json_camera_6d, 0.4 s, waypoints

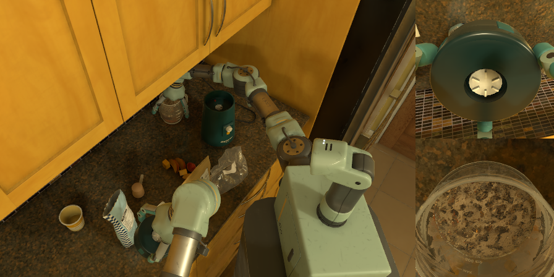R -160 -143 1540, -20 52 83, 85 -33 41, 142, tips 0 -82 147, 71 41 147, -71 41 147. L -122 237 866, -42 49 76, -17 78 -60, 97, tips 0 57 146, 49 -28 146, -49 -28 146. Base. Camera 2105, 1 -62 -78
{"right": {"position": [-0.160, -0.143, 1.540], "rotation": [-0.489, -0.785, 0.380, 0.850, -0.330, 0.412], "gripper": 0.142, "thumb": [0.000, -0.082, 0.147], "index": [0.071, 0.041, 0.147], "middle": [-0.071, 0.041, 0.147]}, "left": {"position": [-0.122, 0.237, 0.866], "rotation": [0.890, 0.382, 0.249, -0.168, 0.783, -0.599], "gripper": 0.097, "thumb": [0.000, 0.057, 0.146], "index": [0.049, -0.028, 0.146], "middle": [-0.049, -0.028, 0.146]}, "base": [0.000, 0.000, 0.000]}

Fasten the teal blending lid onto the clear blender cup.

{"right": {"position": [-0.159, -0.143, 1.541], "rotation": [-0.489, -0.785, 0.380, 0.849, -0.330, 0.412], "gripper": 0.138, "thumb": [0.000, -0.077, 0.147], "index": [0.067, 0.039, 0.147], "middle": [-0.067, 0.038, 0.147]}, "left": {"position": [-0.121, 0.237, 0.866], "rotation": [0.890, 0.382, 0.249, -0.168, 0.783, -0.599], "gripper": 0.083, "thumb": [-0.001, 0.027, 0.143], "index": [0.010, -0.008, 0.136], "middle": [-0.010, -0.007, 0.136]}, "base": [0.000, 0.000, 0.000]}
